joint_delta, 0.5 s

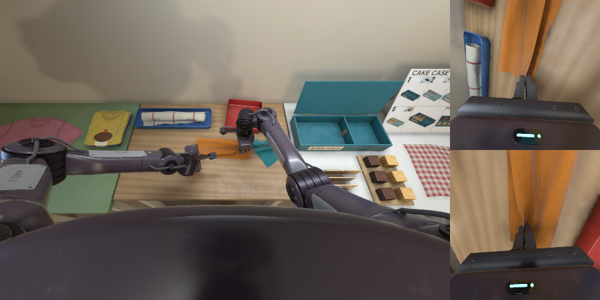R joints 30 -1 -17 50 -63 -80 -19, 506 -78 21, -10 0 -99, 99 10 -10, 2. L joints 54 39 -108 95 -9 -52 30, 482 131 24, 59 -1 -81, -80 -14 -58, 2. Torso joints 864. Base. Head 0 62. Camera 120 1 756, 47 0 -88, 0 -100 0

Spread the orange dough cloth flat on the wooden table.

R495500503507497494507499 L500500500499499499500503 B500500500 E500500
